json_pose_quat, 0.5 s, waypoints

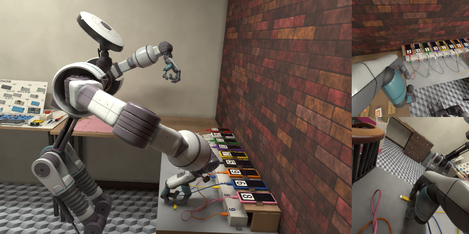R 500 -336 5, -3 0 -100, -99 11 3, 3, tips 24 41 134, 27 75 136, 9 54 93. L 452 484 420, -34 -48 -81, -91 -6 42, 9, tips 24 -37 133, 26 -80 135, 9 -54 92. Base. Camera 435 -1366 707, 4 96 -28, 100 -2 6
{"right": {"position": [0.500, -0.336, 0.005], "rotation": [0.011, 0.667, -0.745, -0.013], "gripper": 0.003, "thumb": [0.024, 0.041, 0.134], "index": [0.027, 0.075, 0.136], "middle": [0.009, 0.054, 0.093]}, "left": {"position": [0.452, 0.484, 0.420], "rotation": [0.309, 0.728, -0.612, 0.026], "gripper": 0.009, "thumb": [0.024, -0.037, 0.133], "index": [0.026, -0.080, 0.135], "middle": [0.009, -0.054, 0.092]}, "base": [0.000, 0.000, 0.000]}

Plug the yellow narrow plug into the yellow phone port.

{"right": {"position": [0.500, -0.336, 0.001], "rotation": [0.011, 0.667, -0.745, -0.012], "gripper": 0.000, "thumb": [0.024, 0.046, 0.133], "index": [0.027, 0.071, 0.135]}, "left": {"index": [0.026, -0.080, 0.136]}}
